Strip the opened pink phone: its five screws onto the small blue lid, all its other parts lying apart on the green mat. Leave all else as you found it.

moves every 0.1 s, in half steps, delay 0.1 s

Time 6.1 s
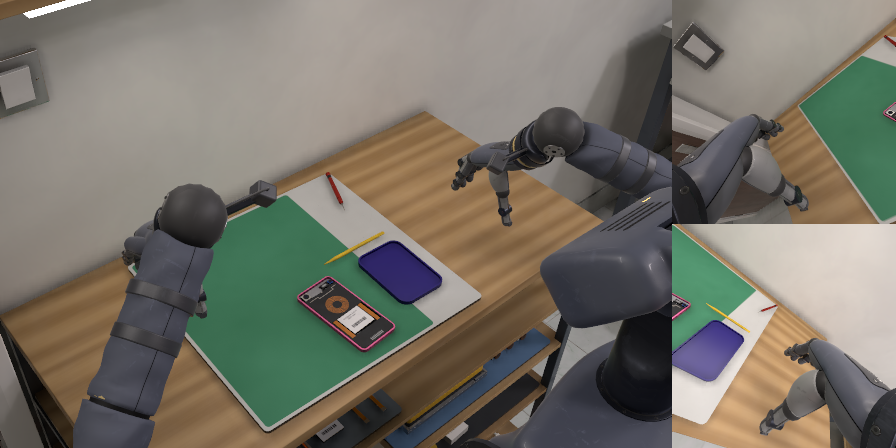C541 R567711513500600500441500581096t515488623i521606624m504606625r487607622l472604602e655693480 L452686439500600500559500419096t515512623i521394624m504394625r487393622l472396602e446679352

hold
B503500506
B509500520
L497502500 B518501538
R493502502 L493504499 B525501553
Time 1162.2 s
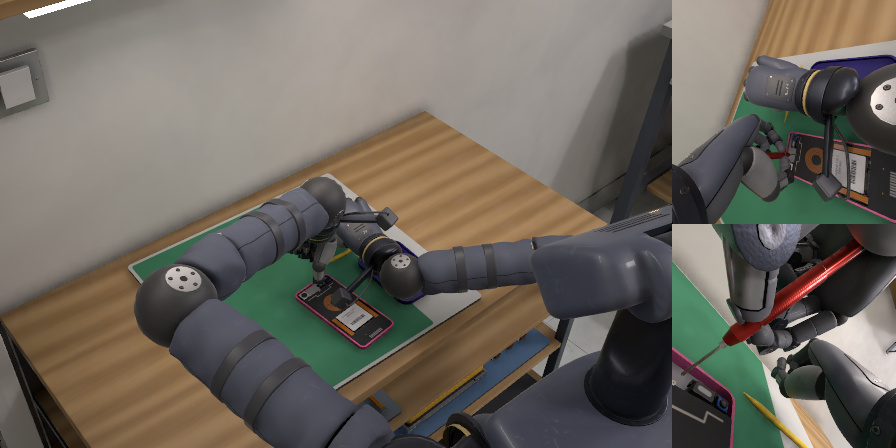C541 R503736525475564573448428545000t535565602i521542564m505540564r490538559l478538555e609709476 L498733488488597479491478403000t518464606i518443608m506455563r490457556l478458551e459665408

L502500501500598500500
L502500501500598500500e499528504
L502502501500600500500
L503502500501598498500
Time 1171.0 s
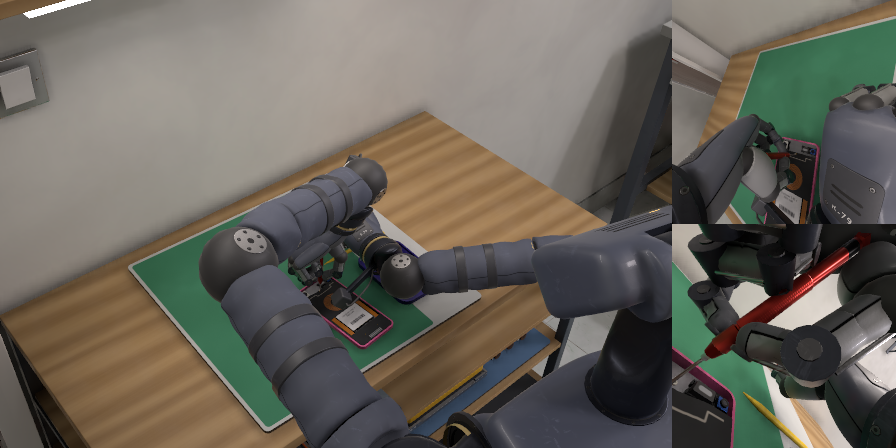C541 R503736525475564573448428545000t535565602i521542564m505540564r490538559l478538555e608709476 L499735487521597490598479500000t517464607i519443609m506455563r490457556l478458551e475664423

L500500500500470500500
L503500500500470500500
L503500500500478500500
L500500500500486500500
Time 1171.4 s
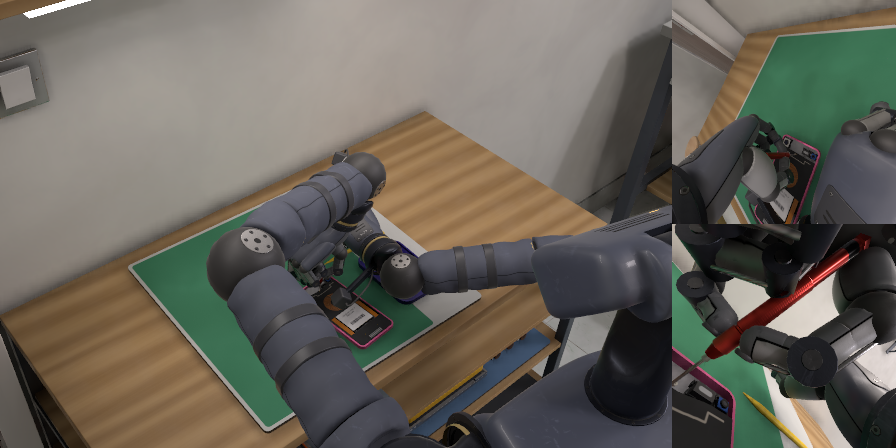C541 R503736525475564573448428545000t535565602i521542564m505540564r490538559l478538555e608709476 L500735487523597495595479521000t517464607i519443609m506455563r490457556l478458551e477665425

L498500499500492500500
hold
hold
L500496500
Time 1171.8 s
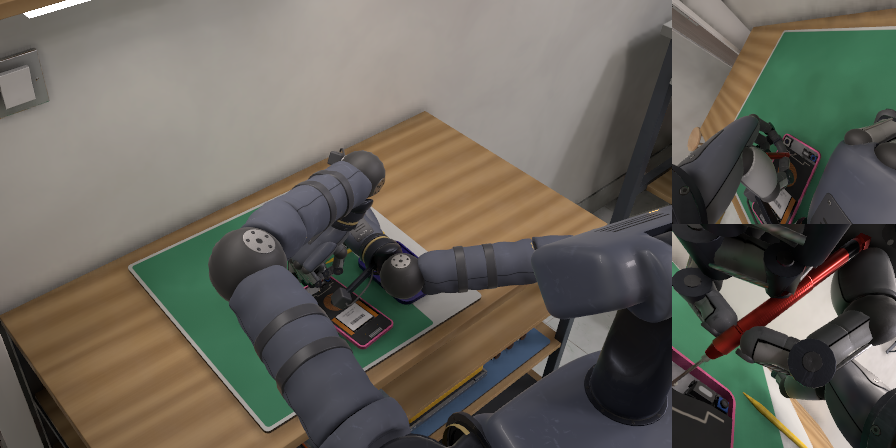C541 R503736525475564573448428545000t535565602i521542564m505540564r490538559l478538555e609709476 L500735487523597496594479526000t517464607i519443609m506455563r490457556l478458551e477666425

L500492500500502500500
L499492502500514500500
L499494502500530500500e492486491
L499494502500552500500
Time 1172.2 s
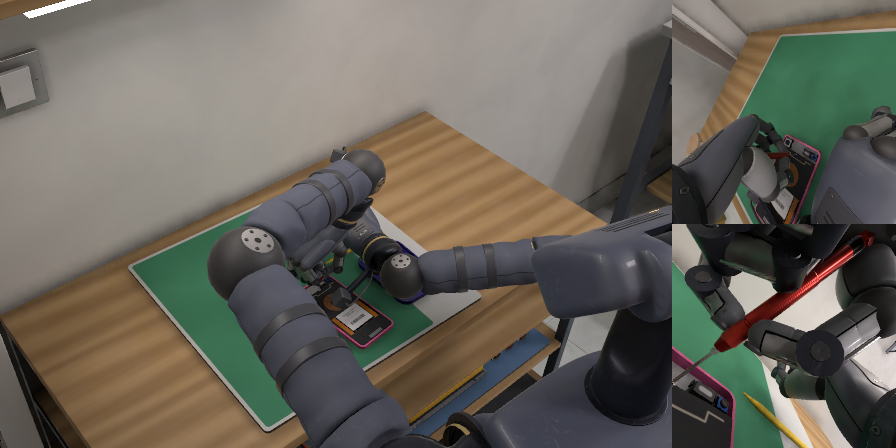C541 R503736525475564573448428545000t535565602i521542564m505540564r490538559l478538555e609709476 L500734487523597495596479519000t517464607i519443609m506455563r490457556l478458551e477665425

L499494502500572500500
L499498502500586500500t501491495i501505496e469488474
L499500502500594500500
L499498502500596500500e461492465
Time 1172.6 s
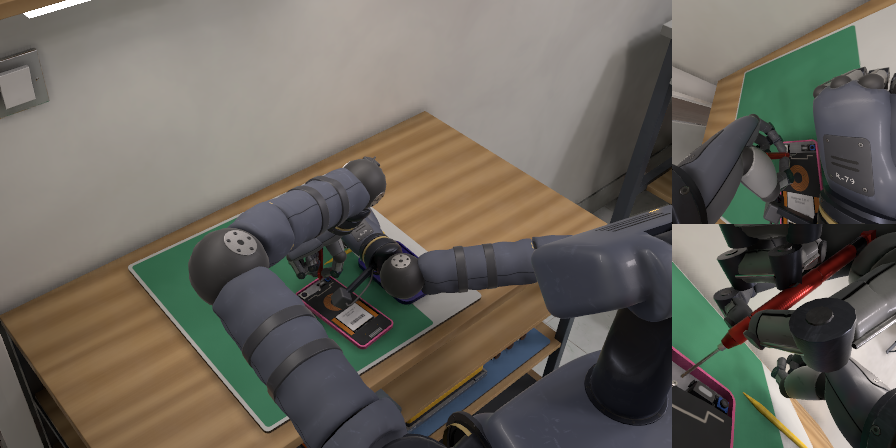C541 R503736525475564573448428545000t535565602i521542564m505540564r490538559l478538555e609708476 L499733487516597483591479465000t517464607i519443608m506455563r490457556l478458551e472662421

L499498502501598498500
L500500503500598500500
L500500503500598500500e466508466
L500500503500598500500
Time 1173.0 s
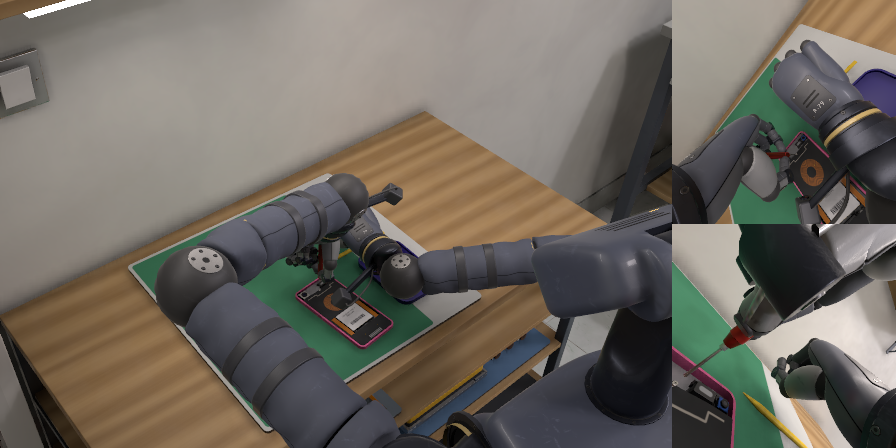C541 R503736525475564573448428545000t535565602i521542564m505540564r490538559l478538555e608708476 L498733487500597476543478412000t517464607i519443608m506455563r490457556l478458551e464663413

L502500501500598500500
L503500500500598500500
L502500501500598500500e483522483
L499500502500598500500
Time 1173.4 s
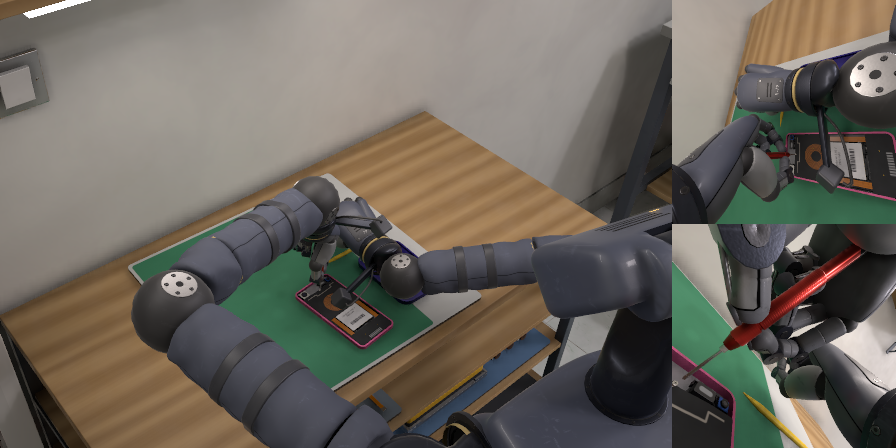C541 R503736525475564573448428545000t535565602i521542564m505540564r490538559l478538555e608708476 L498733488484597482473478406000t517464607i519443608m506455563r490457556l478458551e458667407

L502500501500598500500
L503500500500600500500
L503502500500598500500
L503502500500588500500e520524527
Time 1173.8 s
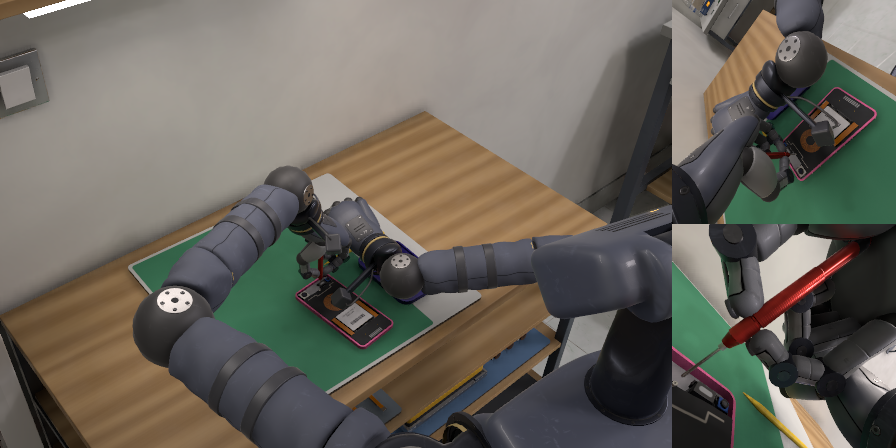C541 R503736525475564573448428545000t535565602i521542564m505540564r490538559l478538555e609708476 L498733489476597497417478449000t517464607i519443608m506455563r490457556l478458551e457674408

L503502500500574500500
L501500498500554500500
L501502498500534500500
L500500500500516500500
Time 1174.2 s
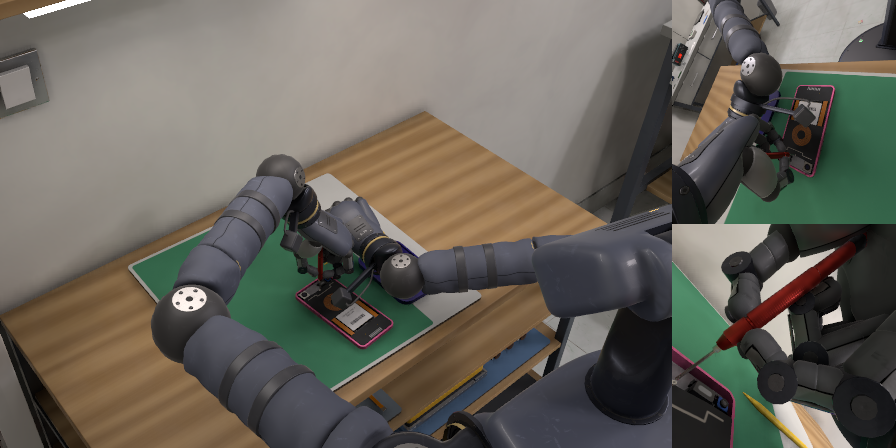C541 R503736525475564573448428545000t535565602i521542564m505540564r490538559l478538555e608708476 L499734489478597508403479494000t517464607i519443608m506455563r490457556l478458551e461678413

L499502502500502500500
L500502500500492500500
L500502500500490500500
L498500499500488500500
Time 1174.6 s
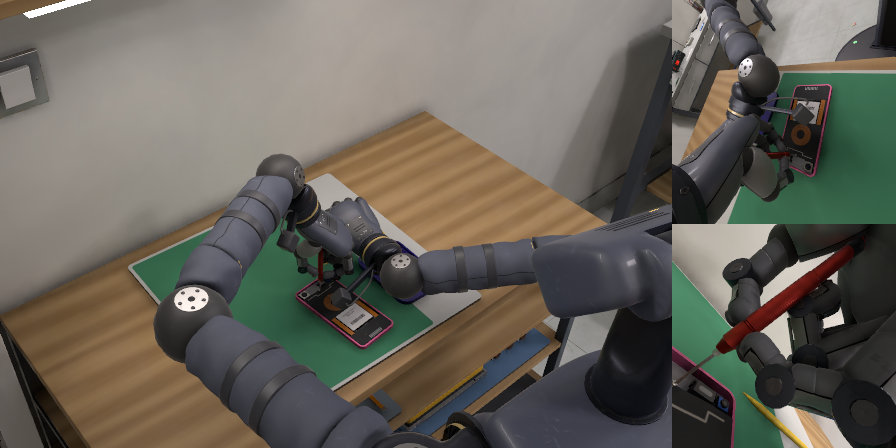C541 R503736525475564573448428545000t535565602i521542564m505540564r490538559l478538555e608708476 L499734489478597509402479495000t517464607i519443608m506455563r490457556l478458551e461679413

L498500499500486500500
L500502500500486500500e495492493
L500502500500488500500
L500502500500488500500
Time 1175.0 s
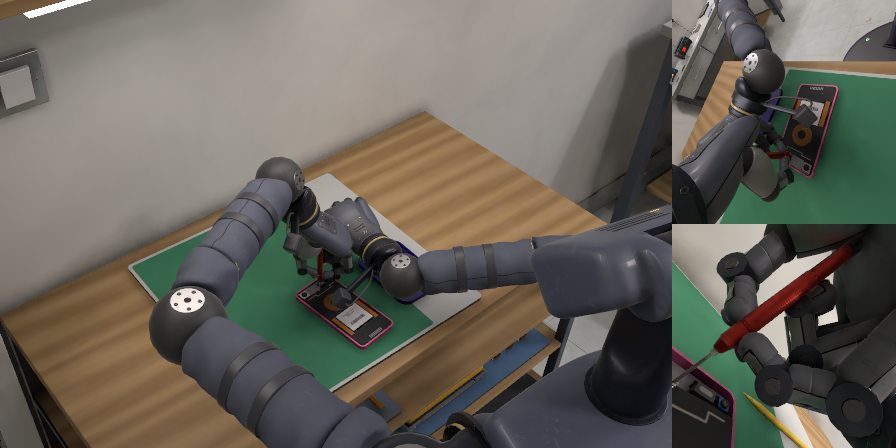C541 R503736525475564573448428545000t535565602i521542564m505540564r490538559l478538555e608708476 L499734489478597506403479485000t517464607i519443608m506455563r490457556l478458551e460678412

L500502500500490500500
hold
L500502500500498500500
hold
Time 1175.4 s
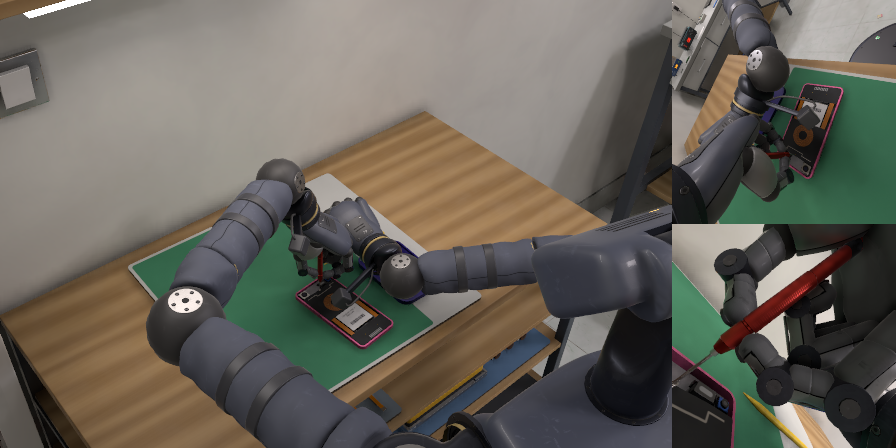C541 R503736525475564573448428545000t535565602i521542564m505540564r490538559l478538555e608708476 L499734489477597505404479480000t517464607i519443608m506455563r490457556l478458551e460678411

hold
hold
L500502500500498500500
hold
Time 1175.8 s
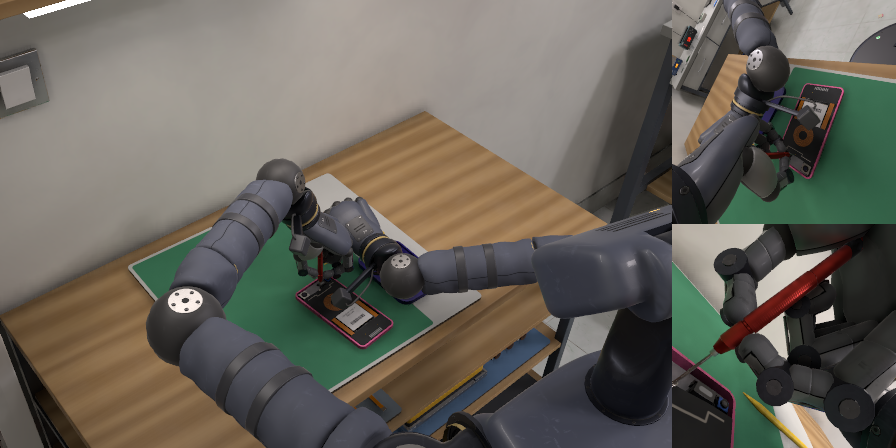C541 R503736525475564573448428545000t535565602i521542564m505540564r490538559l478538555e608708476 L499734489477597505404479479000t517464607i519443608m506455563r490457556l478458551e460677411

L499502502500496500500
hold
hold
hold
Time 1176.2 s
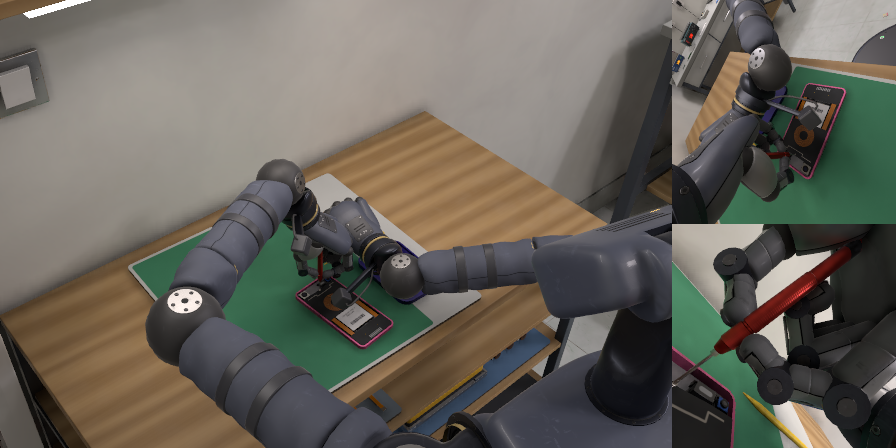C541 R503736525475564573448428545000t535565602i521542564m505540564r490538559l478538555e608708476 L499734489477597504405479477000t517464607i519443607m506455563r490457556l478458551e459677411

hold
hold
L500504500500494500500
L500504500500490500500
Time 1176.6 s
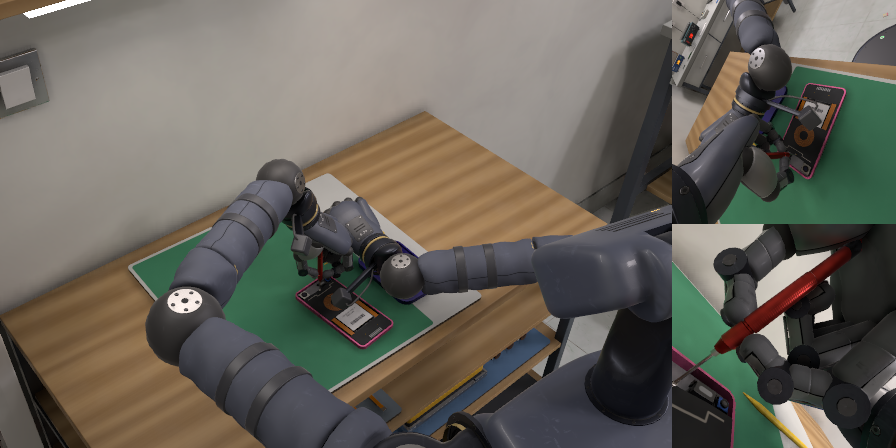C541 R503736525475564573448428545000t535565602i521542564m505540564r490538559l478538555e608708476 L499734489477597504405479477000t517464607i519443607m506455563r490457556l478458551e459677411

L500504500499486502500t501491495i500505498
L499506502499482502500
L499506502500476500500
L498506499500472500500
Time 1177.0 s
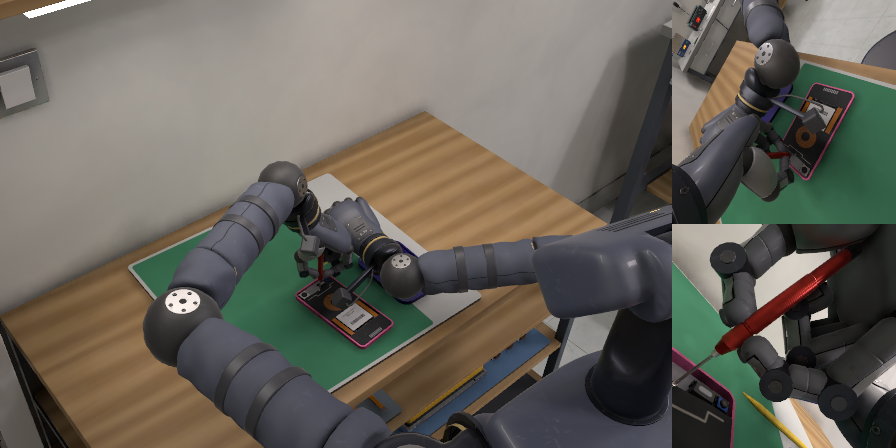C541 R503736524475564573448428545000t535565602i521542564m505540564r490538559l478538555e608708476 L498734489477597501409478465000t518464606i518443607m506455563r490457556l478458551e459677410

L498506499500470500500
L497506500500470500500e495484493
L497506500500470500500
L498506499500470500500
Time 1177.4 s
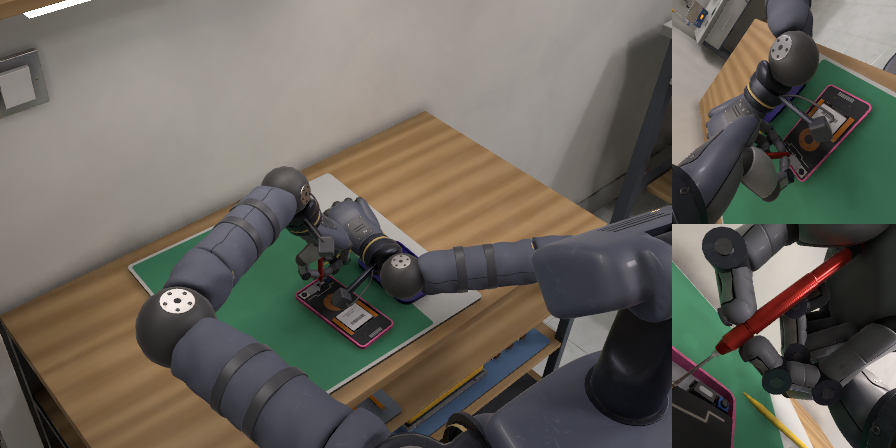C541 R503736524475564573448428545000t535565602i521542564m505540564r490538559l478538555e608708476 L498734489477597496419479446000t518464606i518443607m506455563r490457556l478458551e457675408

L498506499500470500500
L497506500500470500500
L497506500499470502500
L498506499499470502500
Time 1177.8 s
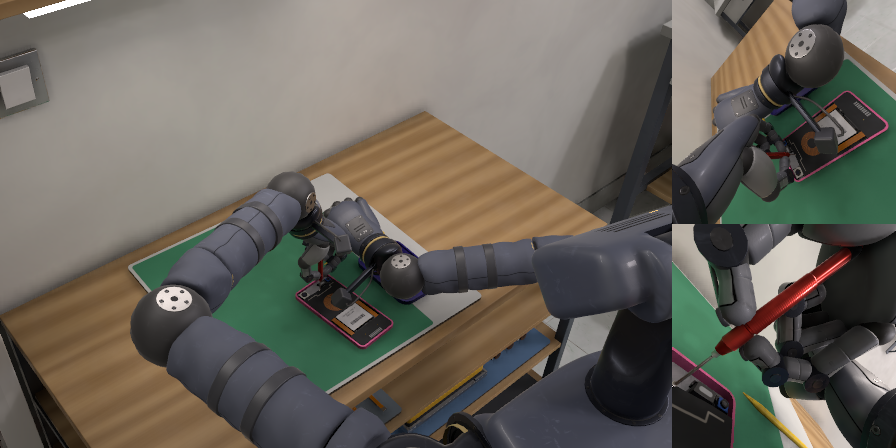C541 R503736524475564573448428545000t535565602i521542564m505540564r490538559l478538555e608708476 L498734489479597491433479429000t518464606i518443607m506455563r490457556l478458551e456672407

L498506499500472500500
L497506500500472500500
L498506499499470502500
L498506499499470502500
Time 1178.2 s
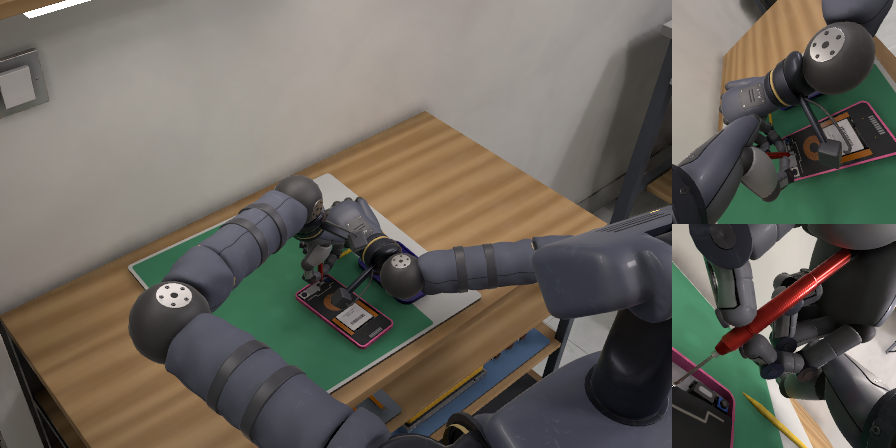C541 R503736524475564573448428545000t535565602i521542564m505540564r490538559l478538555e608708476 L498734489481597487450479416000t518464606i518443607m506455563r490457556l478458551e456670407

L498506499500470500500e503484500
L498506499500470500500
L498506499499470502500
L498506499499472502500
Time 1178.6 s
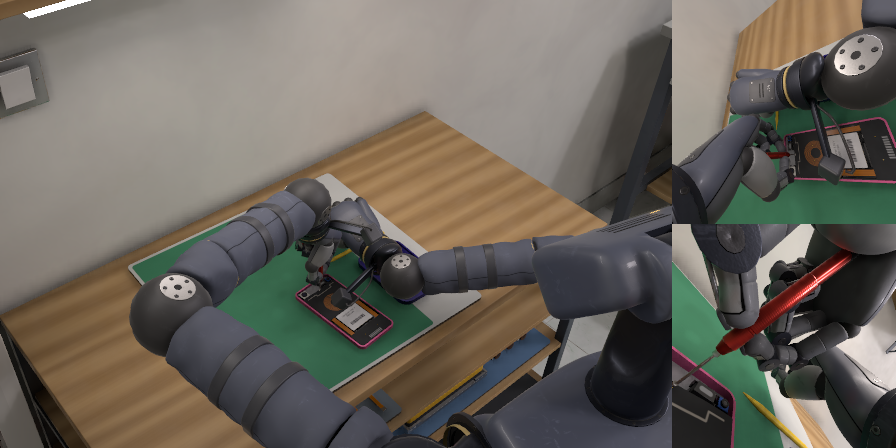C541 R503736524475564573448428545000t535565602i521542564m505540564r490538559l478538555e608709476 L498734488484597483470479407000t518464606i518443607m506455563r490457556l478458551e457667407

L498506499500478500500
L498506499500484500500
hold
L500506500499496502500
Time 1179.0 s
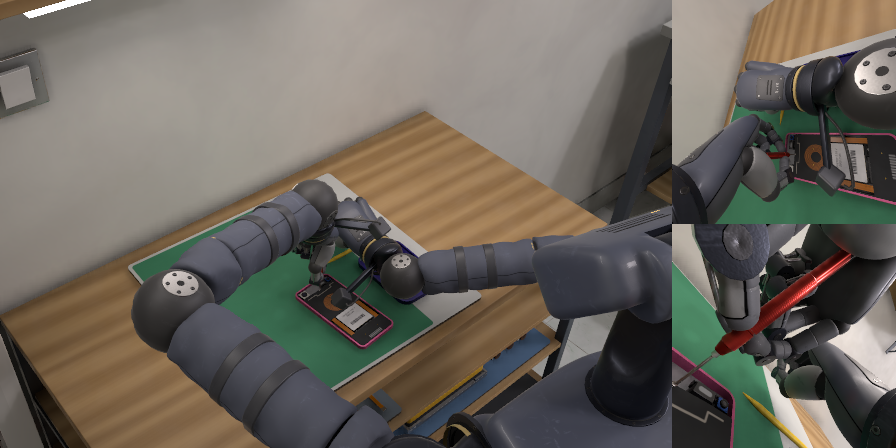C541 R503736524475564573448428545000t535565602i521542564m505540564r490538559l478538555e608709476 L498734488487597481484479404000t518464606i518443607m506455563r490457556l478458551e458666407

hold
hold
hold
hold
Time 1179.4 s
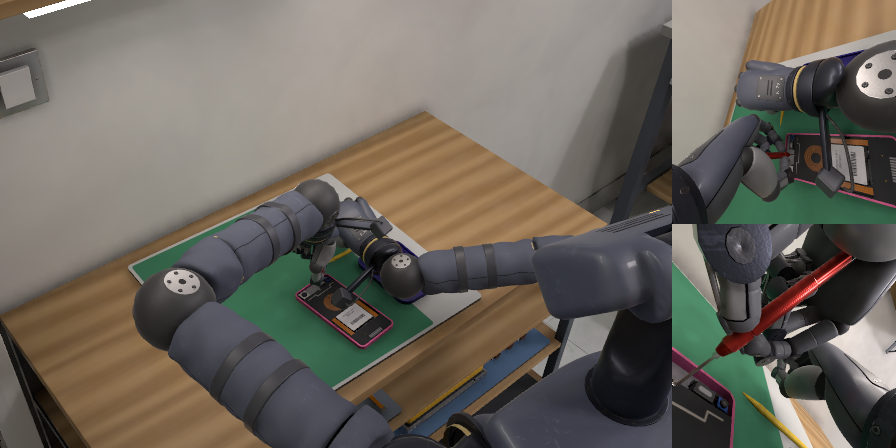C541 R503736525475564573448428545000t535565602i521542564m505540564r490538559l478538555e609709476 L498734488487597481485479403000t518464606i518443607m506455563r490457556l478458551e458666408

L498502499
L498498499500504500500
L498496499500514500500
L500494500500528500500
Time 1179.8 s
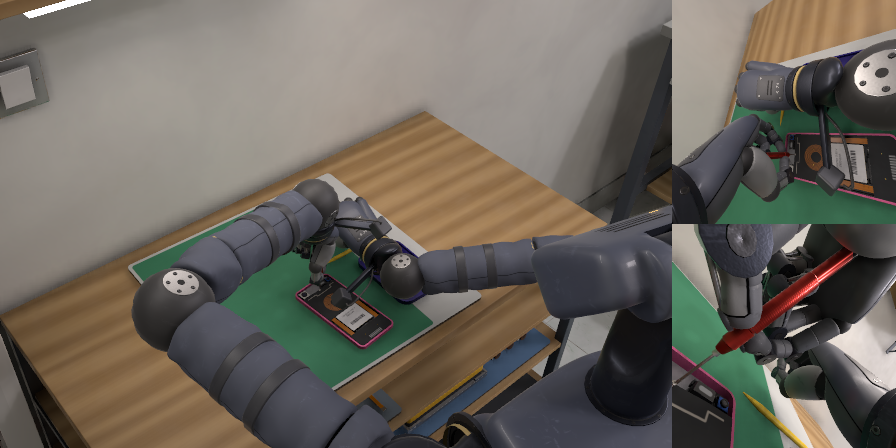C541 R503736525475564573448428545000t535565602i521542564m505540564r490538559l478538555e609709476 L498734488487597481482479404000t518464606i518443608m506455563r490457556l478458551e458666407

L502494501500546500500
L503496503500564500500e496516499
L502498501500578500500
L502498501500586500500
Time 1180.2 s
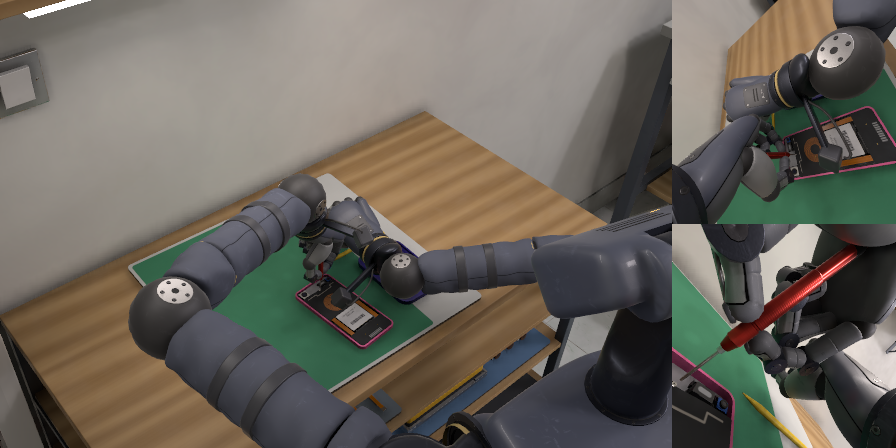C541 R503736525475564573448428545000t535565602i521542564m505540564r490538559l478538555e609708476 L498733489480597487447478418000t518464606i518443608m506455563r490457556l478458551e457669407

L501502498500590500500
L503502500500588500500e515524520
L503502500502578501500
L503500500502566501500
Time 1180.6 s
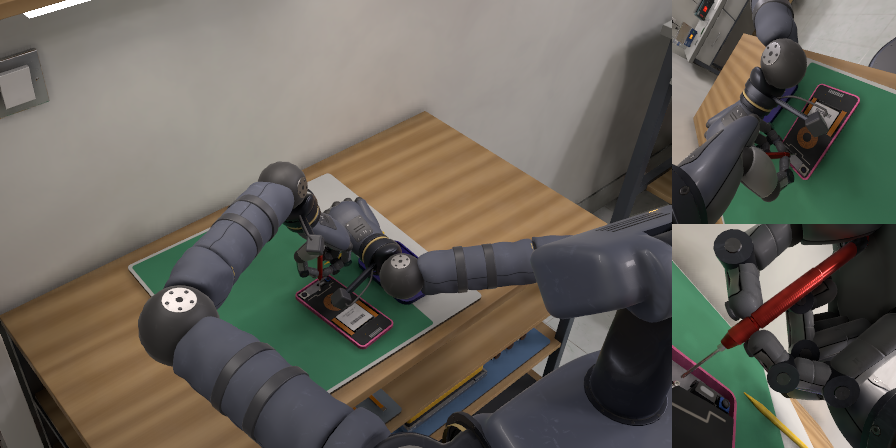C541 R503736525475564573448428545000t535565602i521542564m505540564r490538559l478538555e608709476 L498733489477597502408479467000t518464606i518443608m506455563r490457556l478458551e458675409

L501502498500550500500
L500502500500532500500
hold
L500500500
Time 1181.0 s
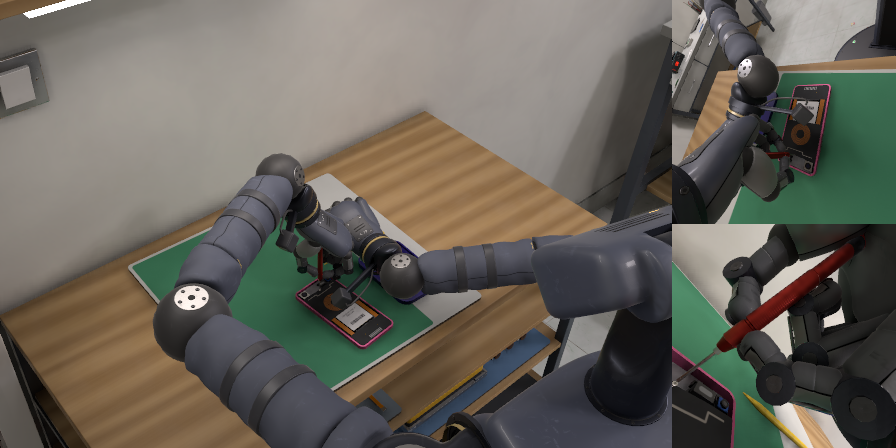C541 R503736525475564573448428545000t535565602i521542564m505540564r490538559l478538555e609709476 L499734489478597510402479498000t518464606i518443608m506455563r490457556l478458551e461678413

L500500500500494500500
L500502500500490500500
L500502500500488500500
L500502500500486500500
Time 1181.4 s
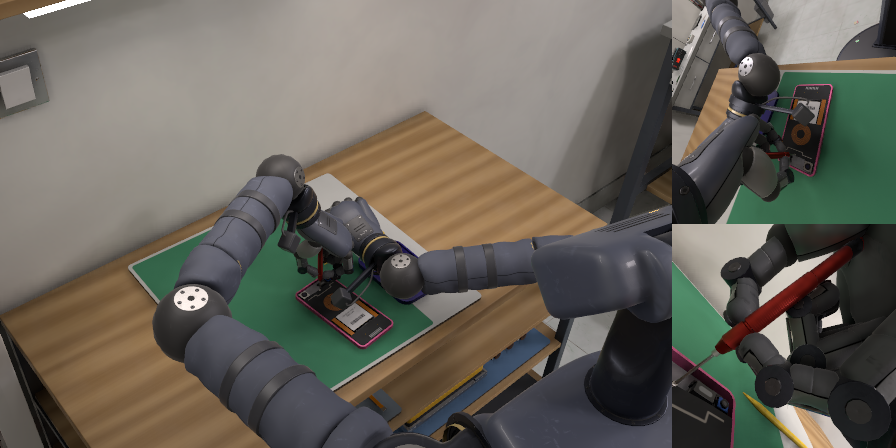C541 R503736525475564573448428545000t535565602i521542564m505540564r490538559l478538555e609709476 L499734489478597508403479493000t518464606i518443608m506455563r490457556l478458551e461678413

L500502500500486500500
L500502500500488500500
L500502500500488500500
L498504499500490500500
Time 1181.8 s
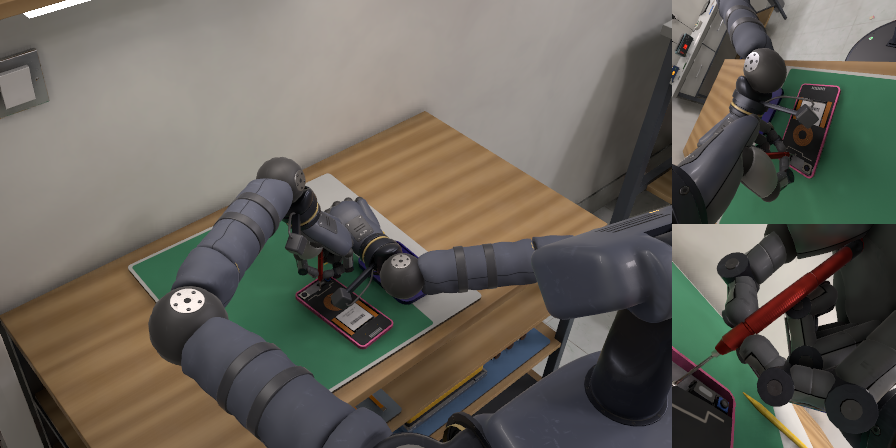C541 R503736525475564573448428545000t535565602i521542564m505540564r490538559l478538555e609709476 L499734489477597506404479482000t518464606i518443608m506455563r490457556l478458551e460678412

L498504499500494500500e498490499
Le500490500
hold
hold
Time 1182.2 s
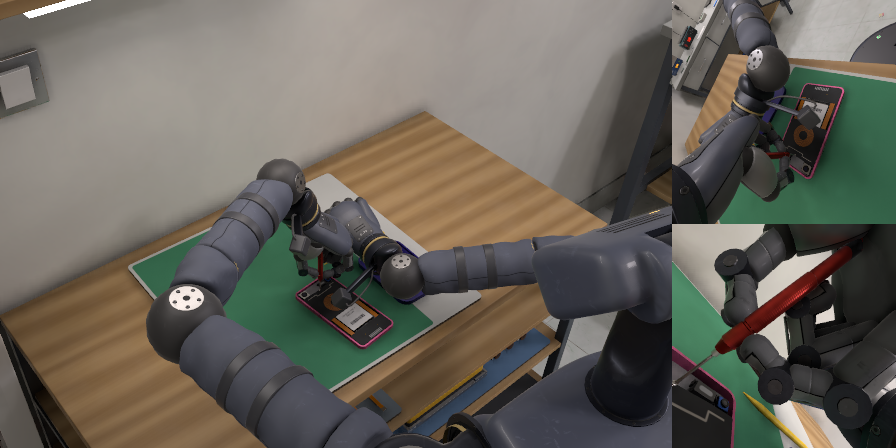C541 R503736524475564573448428545000t535565602i521542564m505540564r490538559l478538555e609709476 L499734489477597505404479479000t518464606i518443608m506455563r490457556l478458551e460677411

hold
hold
L499502502500498500500
L497502500500496500500
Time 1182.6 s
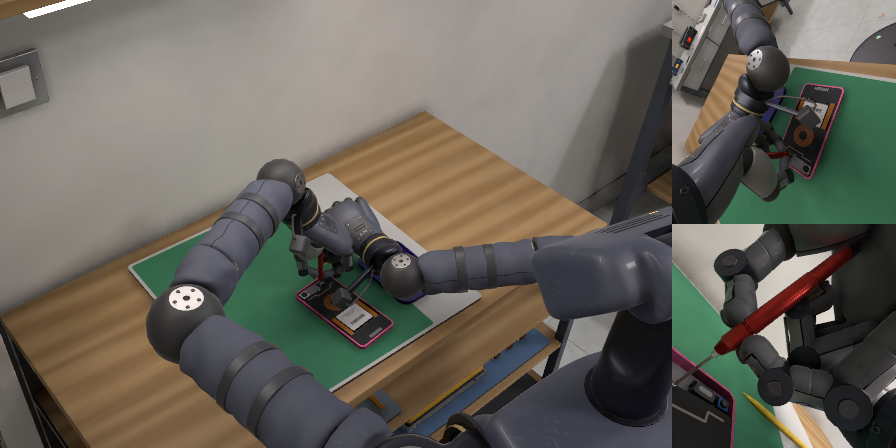C541 R503736525475564573448428545000t535565602i521542564m505540564r490538559l478538555e609709476 L499734489477597505404479479000t518464606i518443608m506455563r490457556l478458551e460677411

hold
L497504500499496502500
hold
hold
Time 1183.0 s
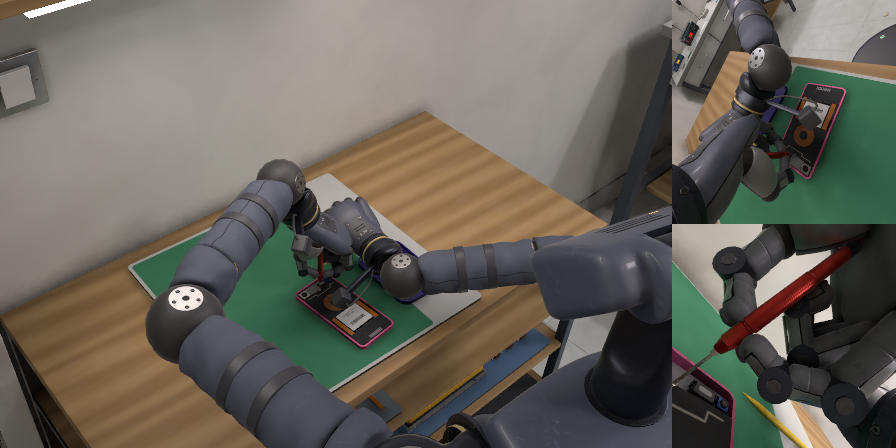C541 R503736525475564573448428545000t535565602i521542564m505540564r490538559l478538555e609709476 L498734489477597504405478477000t518464606i518443608m506455563r490457556l478458551e460676411

hold
hold
hold
hold
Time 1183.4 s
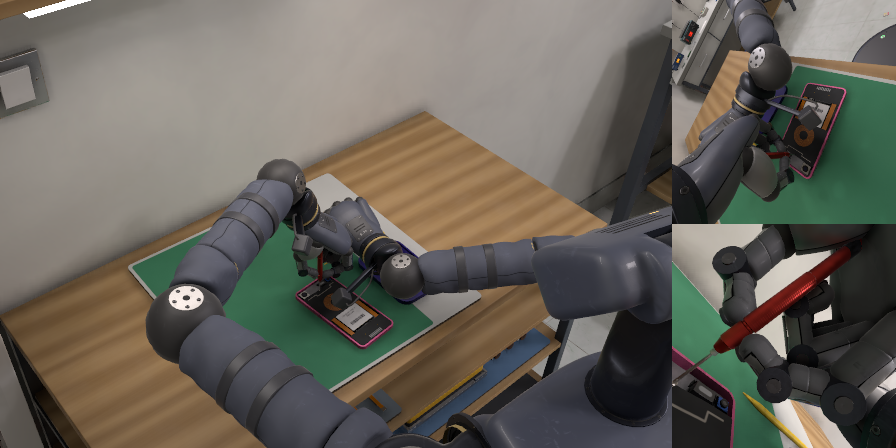C541 R503736525475564573448428545000t535565602i521542564m505540564r490538559l478538555e609709476 L498734489477597504405478476000t518464606i518443608m506455563r490457556l478458551e460676411

L500504500500496500500
L500504500500492500500
L497506500500486500500
L497506500500480500500
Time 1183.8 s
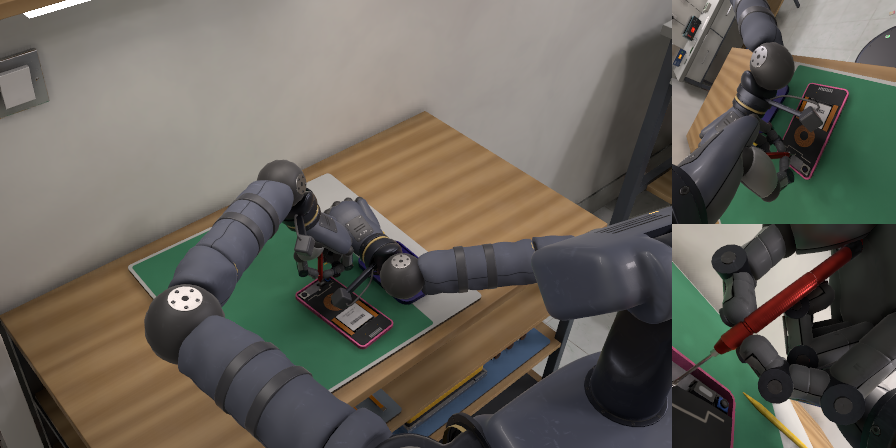C541 R503736525475564573448428545000t535565602i521542564m505540564r490538559l478538555e609709476 L498734489477597503406478472000t518464606i518443608m506455563r490457556l478458551e459676411

L500506500500476500500
L499506502500474500500
L497506500500472500500
L498506499500470500500
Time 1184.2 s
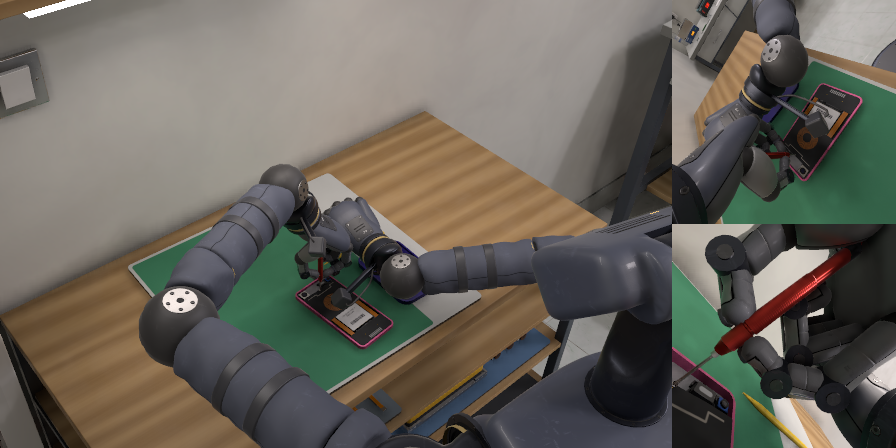C541 R503736524475564573448428545000t535565602i521542564m505540564r490538559l478538555e609709476 L498734489477597499413479456000t518464606i518443607m506455563r490457556l478458551e458675409

L498506499502470501500
L497506500500470500500
L499500502500470500500
L499500502500470500500
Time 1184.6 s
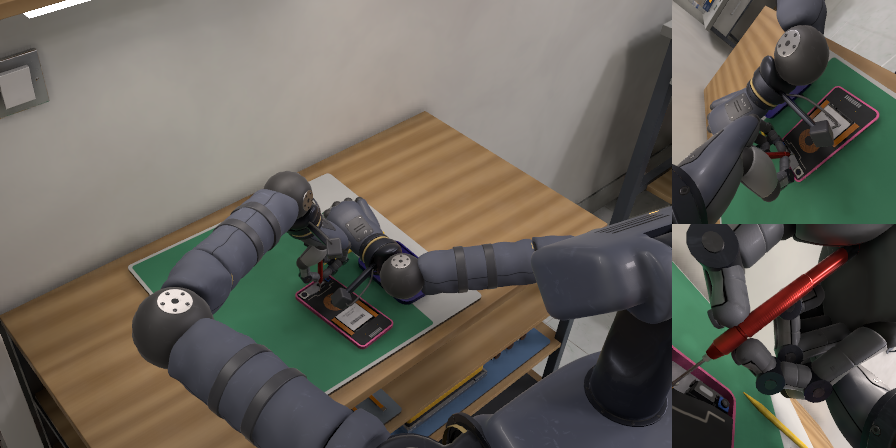C541 R503736525475564573448428545000t535565602i521542564m505540564r490538559l478538555e609709476 L498735489478597493425479437000t518464606i518443608m506455563r490457556l478458551e457674407

L499500502502470501500e500480497
L500500500502470501500
L500500500500472500500
L498500499500472500500
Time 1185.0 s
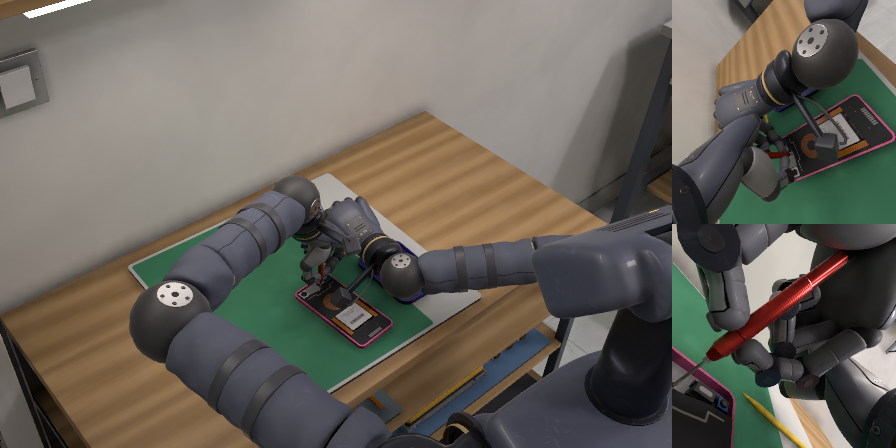C541 R503736525475564573448428545000t535565602i521542564m505540564r490538559l478538555e608708476 L498735489479597489441479422000t518464606i518443608m506455563r490457556l478458551e456670407

L500500500500472500500
L500500500500470500500
L500500500500470500500
L500500500500472500500
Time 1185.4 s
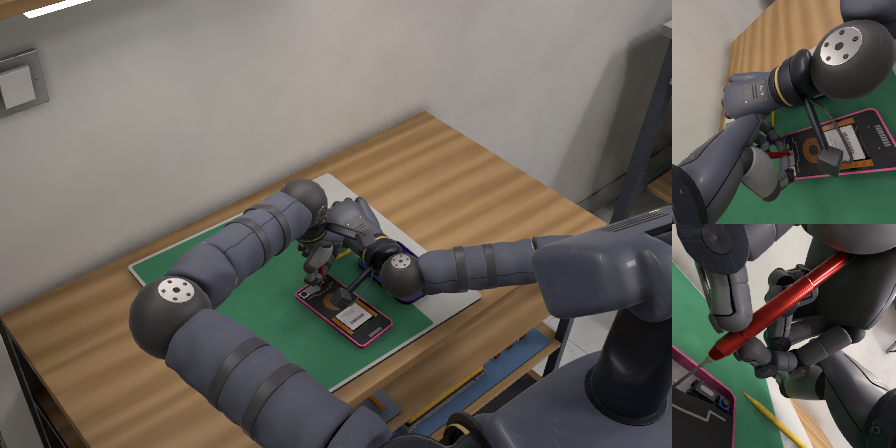C541 R503736525475564573448428545000t535565602i521542564m505540564r490538559l478538555e609709476 L498735488482597485460479411000t518464606i518443608m506455563r490457556l478458551e457668407

L498500499500472500500
L498500499500472500500e508484506
L500500500499478502500
L500500500499484502500
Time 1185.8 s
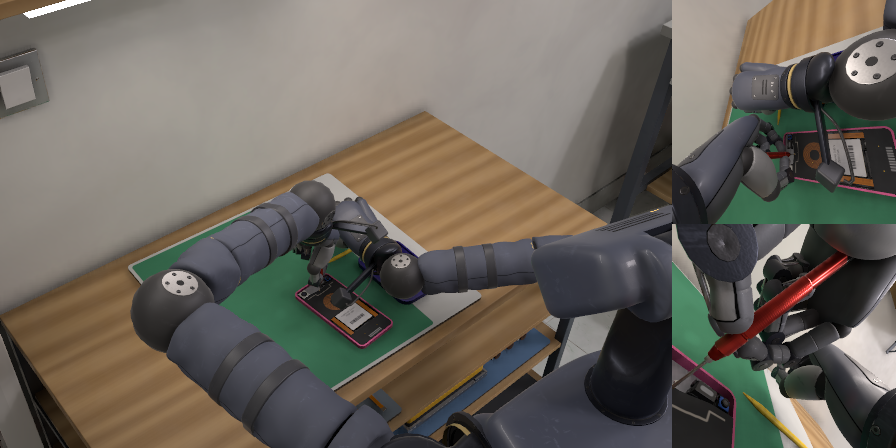C541 R503736525475564573448428545000t535565602i521542564m505540564r490538559l478538555e608708476 L498735488486597481479479405000t518464606i518443608m506455563r490457556l478458551e458666407

L500500500500492500500
hold
hold
hold
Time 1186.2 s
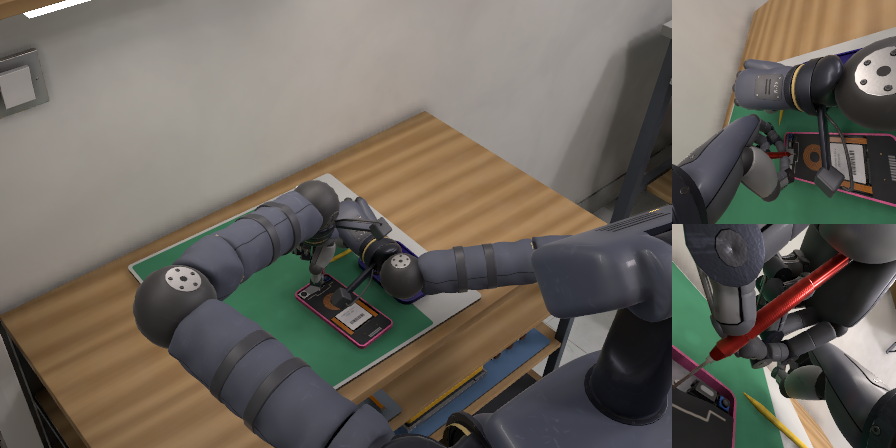C541 R503736525475564573448428545000t535565602i521542564m505540564r490538559l478538555e608708476 L498735488487597480484478404000t518464606i518443608m506455563r490457556l478458551e458665408

L500496500
L500492500500502500500
L499492502500512500500
L500494503500526500500
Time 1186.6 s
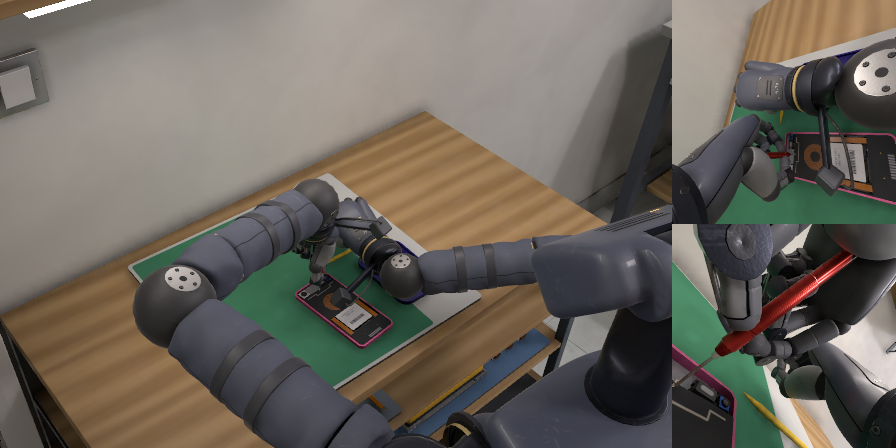C541 R503736525475564573448428545000t535565602i521542564m505540564r490538559l478538555e608708476 L498734488486597481483478404000t518464606i518443608m506455563r490457556l478458551e458665408

L502496501500548500500
L503496500500566500500
L503496500500578500500
L503500500500584500500e501528506
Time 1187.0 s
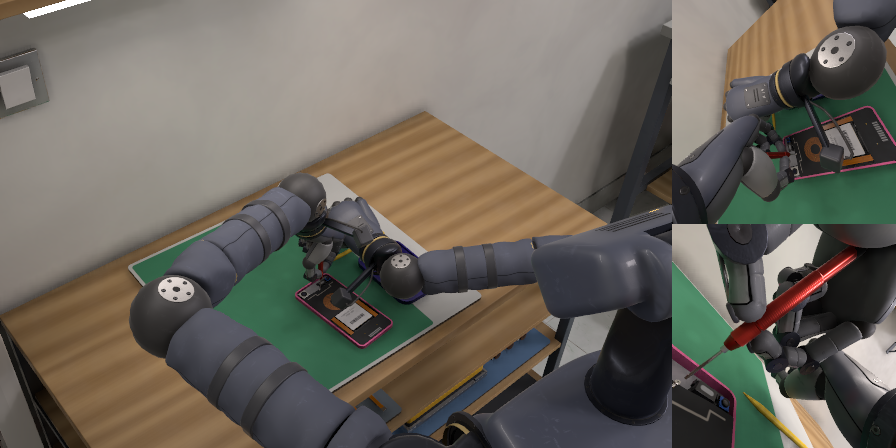C541 R503736525475564573448428545000t535565602i521542564m505540564r490538559l478538555e608708476 L498733489480597487447478418000t518464606i518443608m506455563r490457556l478458551e457668407

L502502501500588500500
L503500500500588500500
L503502500500580500500
L501502498500568500500e519516524
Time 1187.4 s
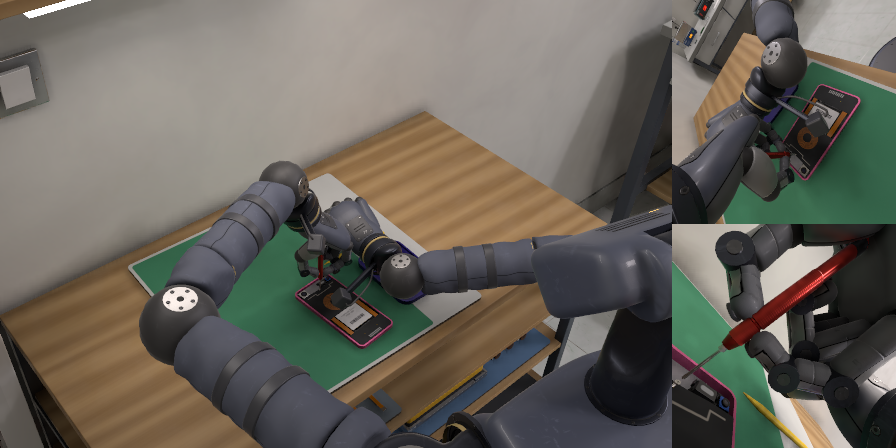C541 R503736525475564573448428545000t535565602i521542564m505540564r490538559l478538555e608709476 L498733489476597502408478467000t518464606i518443608m506455563r490457556l478458551e458675410

L501502498500550500500
L500500500500532500500
L500502500
L500502500500500500500
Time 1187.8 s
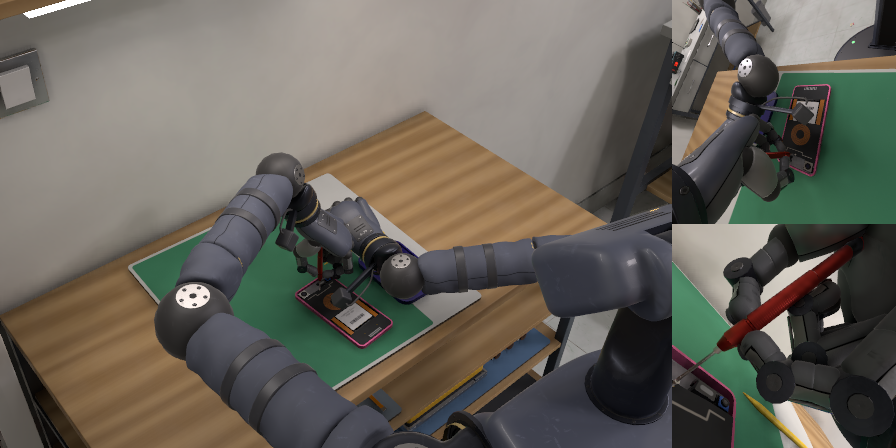C541 R503736525475564573448428545000t535565602i521542564m505540564r490538559l478538555e608708476 L499734490478597509402479498000t518464606i518443608m506455563r490457556l478458551e462678414

L500502500502492501500
L500500500502490501500
L500500500500488500500
L500502500500486500500
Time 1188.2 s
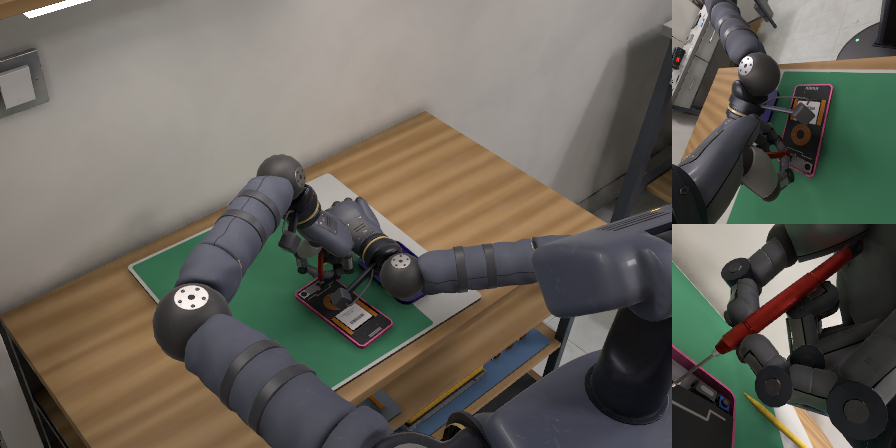C541 R503736525475564573448428545000t535565602i521542564m505540564r490538559l478538555e608708476 L499734490478597509403478493000t518464606i518443608m506455563r490457556l478458551e461678413

L498502499500486500500
L498500499500488500500
L500500500500488500500e498488499
L500502500500490500500
